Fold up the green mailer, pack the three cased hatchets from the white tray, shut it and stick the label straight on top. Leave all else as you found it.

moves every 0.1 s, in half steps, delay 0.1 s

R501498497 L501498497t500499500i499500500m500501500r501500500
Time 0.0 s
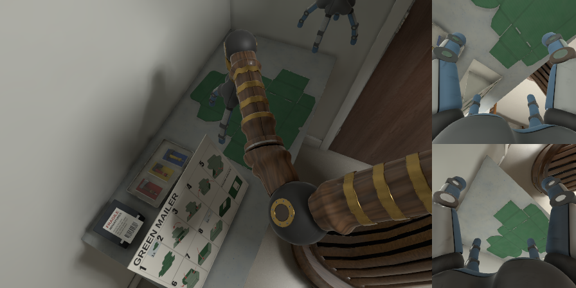C560 R598689485500600500446500416196t500390679i609500679m500609679r391500679e698629456 L508689386500600500554500584195t500610679i610500679m500390679r390500679e531624284

R501490497t500506500i494500500m500494500r506500500 L501492497t500494500i494500500m500506500r506500500
R501480497t500512500i489500500m500489500r511500500 L501480497t500488500i488500500m500512500r512500500
R501480497t500511500i489500500m500489500r511500500 L502480496t500489500i488500500m500512500r512500500
R502488496t500508500i489500500m500489500r511500500 L502490496t500491500i489500500m500511500r511500500
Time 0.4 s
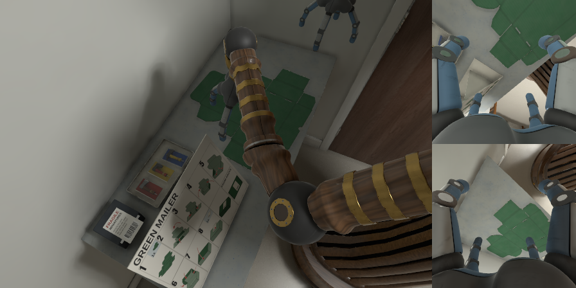C560 R598686485500600500446500416178t500401679i599500679m500599679r401500679e698628457 L508686386500600500554500584177t500599679i598500679m500402679r402500679e530623284

R502496496t500506500i489500500m500489500r511500500 Lt500495500i489500500m500511500r511500500
Rt500505500i489500500m500489500r511500500 Lt500495500i489500500m500511500r511500500
Rt500506500i489500500m500489500r511500500 Lt500494500i489500500m500511500r511500500
Rt500507500i489500500m500489500r511500500 Lt500493500i489500500m500511500r511500500
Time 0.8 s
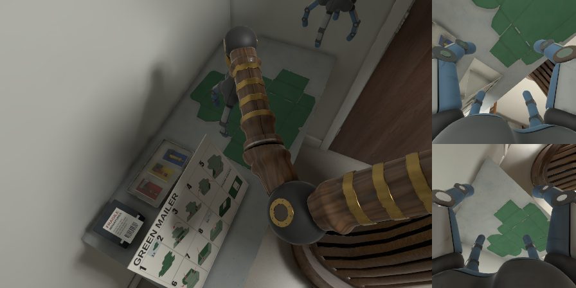C560 R598686485500600500446500416160t500408679i588500679m500588679r412500679e698628457 L508686386500600500554500584159t500592679i587500679m500413679r413500679e530623284

Rt500508500i489500500m500489500r511500500 Lt500492500i489500500m500511500r511500500
R501496494t500508500i489500500m500489500r511500500 L501498494t500492500i489500500m500511500r511500500
Rt500508500i489500500m500489500r511500500 Lt500491500i488500500m500512500r512500500
Rt500509500i489500500m500489500r511500500 Lt500491500i488500500m500512500r512500500
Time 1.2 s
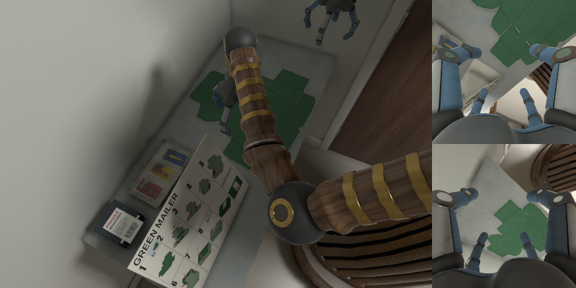C560 R598685485500600500446500416137t500418679i574500679m500574679r426500679e698628457 L508686386500600500554500584136t500582679i574500679m500426679r426500679e530623284

Rt500509500i488500500m500488500r512500500 Lt500491500i488500500m500512500r512500500
Rt500509500i488500500m500488500r512500500 Lt500491500i488500500m500512500r512500500
Rt500510500i488500500m500488500r512500500 Lt500490500i488500500m500512500r512500500
Rt500511500i487500500m500487500r513500500 Lt500488500i488500500m500512500r512500500
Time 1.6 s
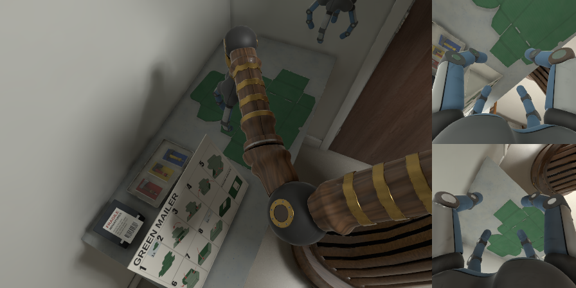C560 R598685485500600500446500416109t500431679i559500679m500559679r441500679e698628457 L508686386500600500554500584107t500569679i557500679m500443679r443500679e530623284

Rt500512500i487500500m500487500r513500500 Lt500488500i487500500m500513500r513500500
Rt500513500i487500500m500487500r513500500 Lt500488500i487500500m500513500r513500500
R499498498t500513500i494500500m500494500r506500500 Lt500487500i494500500m500506500r506500500
R494496499501500502500t500513499i494500499m500494499r506500499 Lt500487500i495500500m500505500r505500500
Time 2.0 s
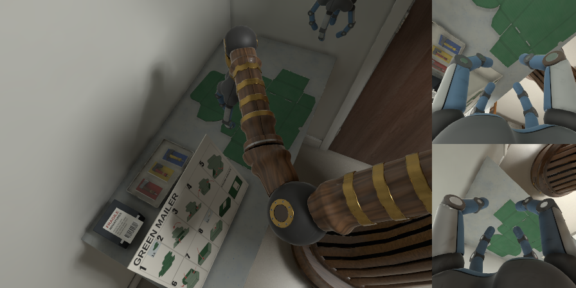C560 R598685485500600500446500416081t500445679i545500679m500545679r455500679e698628457 L508686386500600500554500584080t500555679i544500679m500456679r456500679e530623284

R490496499t500509499i498500499m500498499r502500499 Li498500500m500502500r502500500
R485496503501502504500t500507498i486500496m500486496r514500496 Lt500494498i487500496m500513496r513500496
R479496504502502506500t500502500i498500500m500498500r502500500 Lt500497500i499500500m500501500r501500500
R473494506503502508500t500503501e480506499 Lt500494498i494500498m500506498r506500498
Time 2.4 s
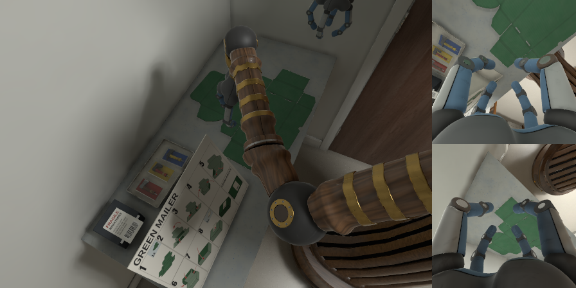C560 R595685486498600500445499416061t500456678i537500677m500537677r463500677e697628458 L508686386500600500554500584060t500543678i537500678m500463678r463500678e530623284

R467492507503502508500t500500501i503500501m500503501r497500501e475508498 Lt500487496i487500495m500513495r513500495
R462492508501502509500t500509497i488500496m500488496r512500496e473508499 Lt500499500i502500500m500498500r499500500
R458492508502502511500t500502500i501500501m500501501r499500501e473508499 Li508500502m500492502r492500502
R453492509503502512500i504500501m500504501r496500501e470508498 Lt500506503r489500504
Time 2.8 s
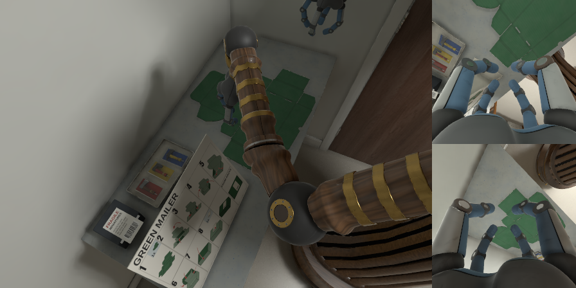C560 R585684488491600501444496417052t500462677i533500677m500533677r467500677e691630457 L508686386500600500554500584054t500539678i535500677m500465677r465500677e530623284

R452490510504504514500e469508496
R447490511503504515500e465510494
R443490508503504515500e461510492
R440490511503504515500e461510492
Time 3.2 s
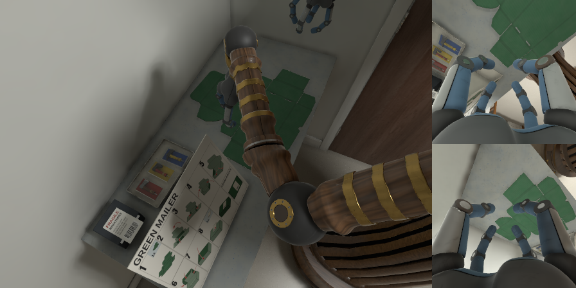C560 R575682491482598503443492418061t500460679i541500679m500541679r459500679e686632456 L508686386500600500554500584062t500541679i541500678m500459678r460500679e530623284

R440490511502506518500e460512490
R439492509502506518500e460514486
R439492509502506518500e459512484
R438494507502506518500e457512482
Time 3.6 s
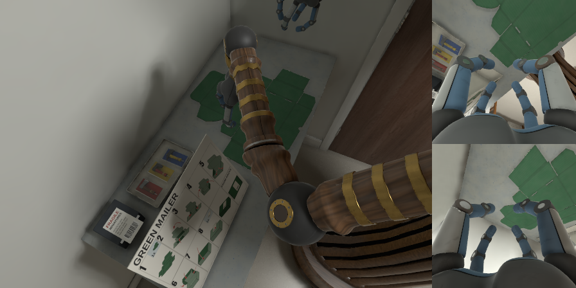C560 R561681494471596504441486421062t500460679i541500679m500541679r459500679e678634454 L508686386500600500554500584062t500541679i541500678m500459678r460500679e530623284

R438496507502508518500e458514480
R438500504500508519500e458514475
R440504503499508517500e458514472
R443508501499508517500e460516471
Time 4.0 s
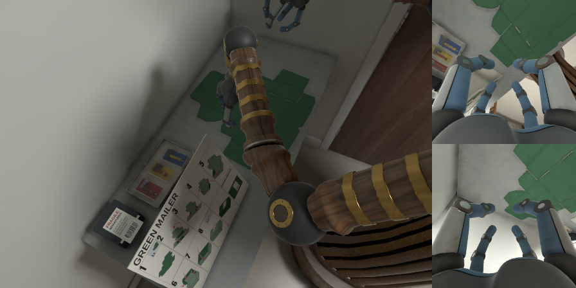C560 R546680496460591505439478424062t500460679i541500679m500541679r459500679e669637449 L508685386500600500554500584062t500541679i541500678m500459678r460500679e530623284

R447512499499508517500e462516467
R451516498499510517500e464516466
R455522496500510514500e465514465
R460530493499510513500e466516463
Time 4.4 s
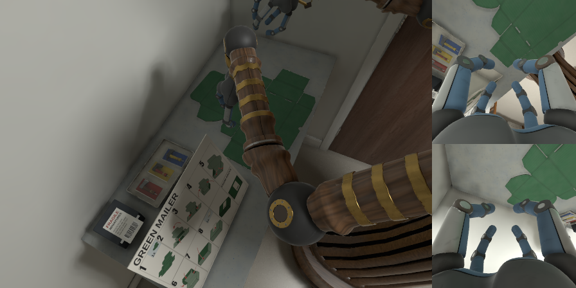C560 R534684496450586506437469428062t500460679i541500679m500541679r459500679e661640443 L508686386500600500554500584062t500541679i541500678m500459678r460500679e530623284

R466534491499512513500e469514460
R471540488498512511500e474514460
R477544486497510509500e475512461
R480546484498510508500e476512463
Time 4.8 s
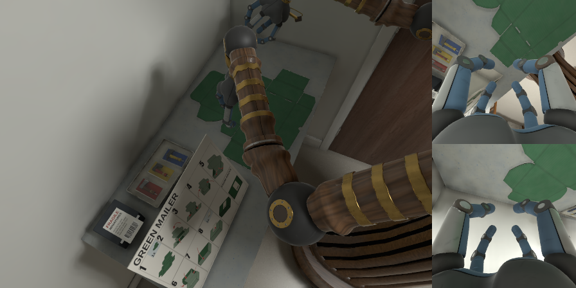C560 R525693494443582508435461435062t500460679i541500679m500541679r459500679e653644432 L508686386500600500554500584062t500541679i541500678m500459678r460500679e530623284

R486544485499510506500e478510467
R490540488498510504500e479506471
R491534487498508501500e478504474
R491526487498508501500e477502479
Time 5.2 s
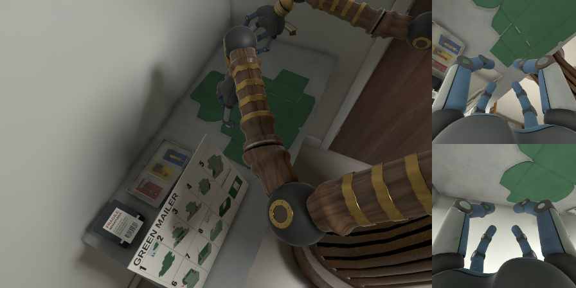C560 R523702492442581510432458440062t500460679i541500679m500541679r459500679e651646426 L508686386500600500554500584062t500541679i541500678m500459678r460500679e530623284

R491520489498508501500e476500482
R489512490499506498500e475498488
R488506489499504498500e473496491
R488502489499506498500e473496491
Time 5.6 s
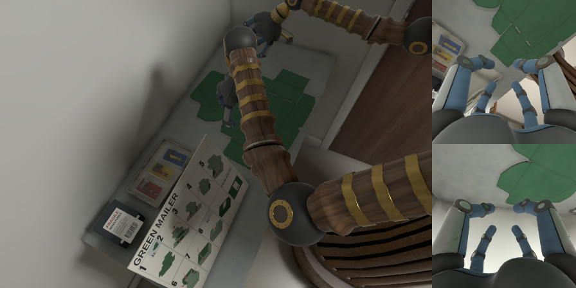C560 R520706490443581511429458444062t500460679i541500679m500541679r459500679e646647421 L508686386500600500554500584062t500541679i541500678m500459678r460500679e530623284

R488500489498506497500e472494490
R487500487496504498500e470494491
R486500485496504498500e470494491
R489502483496504498500e472494490
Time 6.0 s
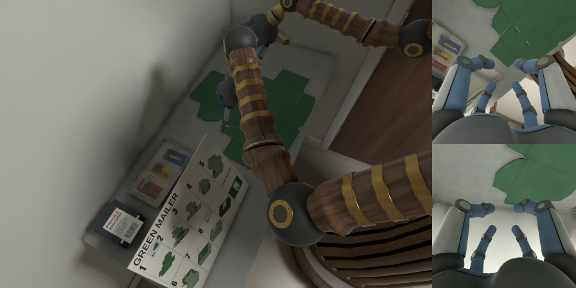C560 R517707487444582511426457448062t500460679i541500679m500541679r459500679e641646418 L508686386500600500554500584062t500541679i541500678m500459678r460500679e530623284

R491502482498504497500e473494489
R491504482498504497500e476494489
R491504479496504498500e476494489
R493504478496504498500e475494488
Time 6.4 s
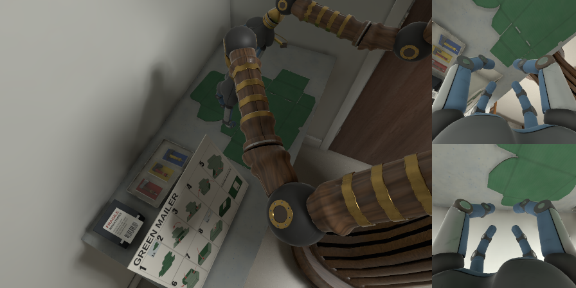C560 R514708484447584511424458451062t500460679i541500679m500541679r459500679e637646415 L508686386500600500554500584062t500541679i541500678m500459678r460500679e530623284

R493506478495504496500e475494488
R493508478495504496500e476494489
R495508477496502498500e478494488
R496508476496502498500e480494487
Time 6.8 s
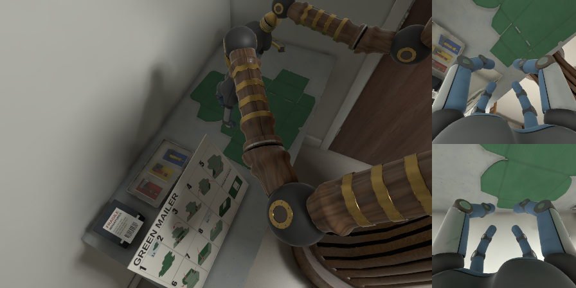C560 R512710478449586509421458455062t500460679i541500679m500541679r459500679e633645410 L508686386500600500554500584062t500541679i541500678m500459678r460500679e530623284

R497508478496504498500e481494489
R497508478495504496500e482496490
R500508478e482496490
R500508478498502497500e483494489
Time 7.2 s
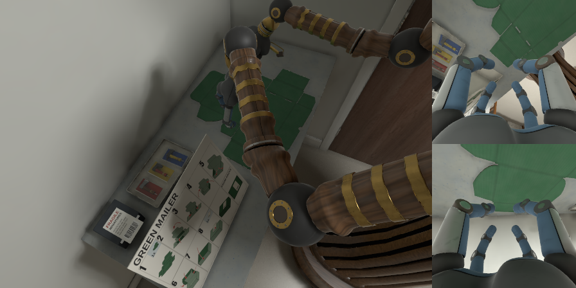C560 R511713473451587507420458458062t500460679i541500679m500541679r459500679e631645407 L508686386500600500554500584062t500541679i541500678m500459678r460500679e530623284

R501508480496502498500e485494491
R502508482496502498500e486496493
R502508482498500497500e486496493
R502506484498500497500e486494493
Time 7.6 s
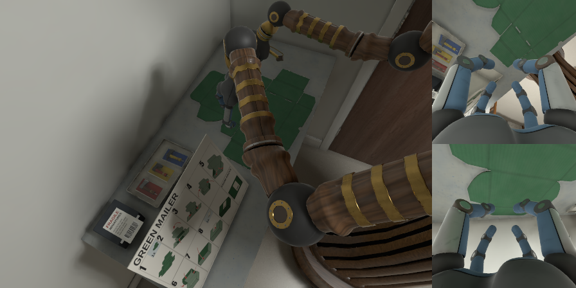C560 R511715469453588505418459460062t500460679i541500679m500541679r459500679e629645404 L508686386500600500554500584062t500541679i541500678m500459678r460500679e530623284

R500506486e487494494
R501504487497502499500e489496498
R503504491e489496498
R503502493499500498500
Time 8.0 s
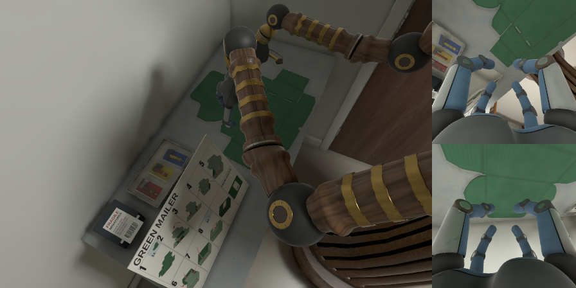C560 R511716466454589504417459461062t500460679i541500679m500541679r459500679e628645402 L508686386500600500554500584062t500541679i541500678m500459678r460500679e530623284

R503500493
hold
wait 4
R503500501
R504500502
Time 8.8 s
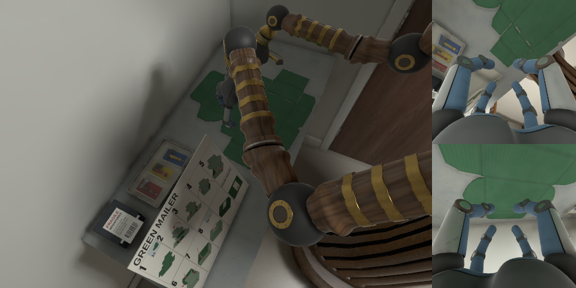C560 R511716466455589504417460461062t500460679i541500679m500541679r459500679e628644402 L508686386500600500554500584062t500541679i541500678m500459678r460500679e530623284

hold
hold
hold
B499501497
B495506484
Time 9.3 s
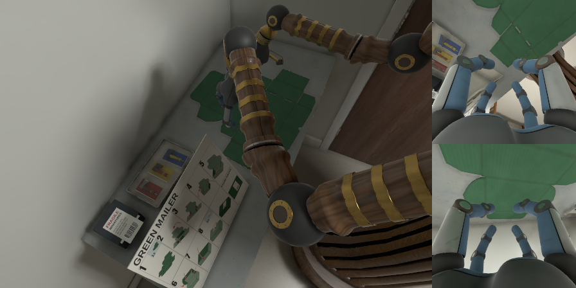C560 R511717466455589504417460461062t500460679i541500679m500541679r459500679e628644402 L508686386500600500554500584062t500541679i541500678m500459678r460500679e530623284

B490514466
B485520452
B483523446
B484521449
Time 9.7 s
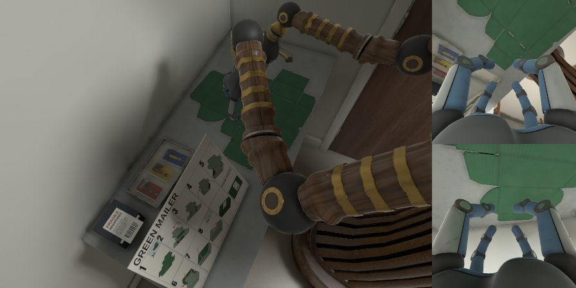C560 R528717474456589509413460471062t500460679i541500679m500541679r459500679e639645395 L516686395500600500563500578062t500541679i541500678m500459678r460500679e526623292

B487516460
B493509478
hold
hold
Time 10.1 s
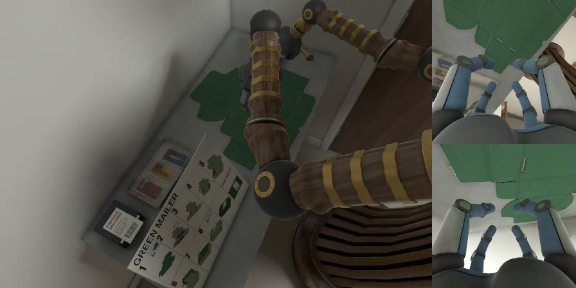C560 R544716477456589514411459479062t500460679i541500679m500541679r459500679e645644391 L524685399500600500570500571062t500541679i541500678m500459678r460500679e525623296

hold
hold
hold
hold
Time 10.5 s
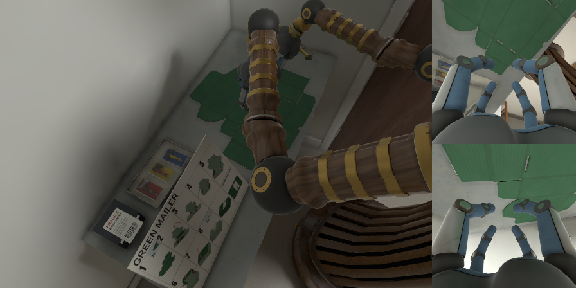C560 R544717479456589513411460480062t500460679i541500679m500541679r459500679e645644391 L524686401500600500570500571062t500541679i541500678m500459678r460500679e524623296

hold
hold
hold
hold
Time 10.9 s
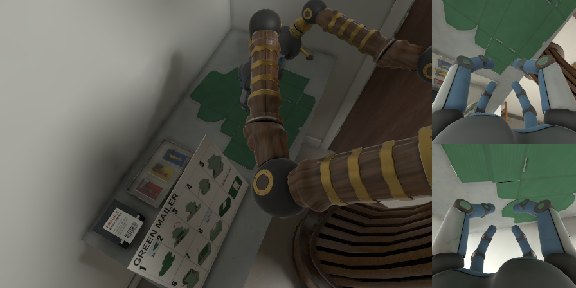C560 R544717478457589513411460479062t500460679i541500679m500541679r459500679e645644391 L524686400500600500570500571062t500541679i541500678m500459678r460500679e524623296

hold
L504496501501502501500
L504492507503504500500
L504490516504506499500e506502514
